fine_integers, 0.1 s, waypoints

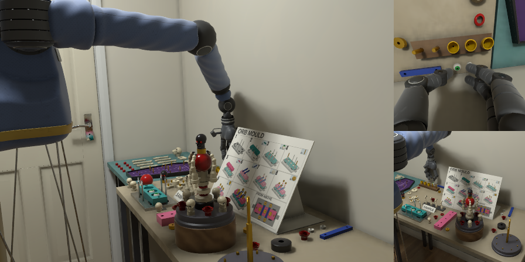R 889 243 69, 7 8 -99, 16 98 9, 26, tips 0 -25 176, 15 23 178, -15 23 178. Base. Camera 50 -1443 505, 37 92 -15, 92 -38 -5
88893,24286,6943,2522,30673,1286,2602,0,-2521,17646,1517,2316,17775,-1517,2345,17795,0,0,0

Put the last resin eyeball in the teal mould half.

88888,24160,5480,2403,30731,1224,2010,0,-2121,17546,1517,2116,17675,-1517,2045,17695,-18,-15,2
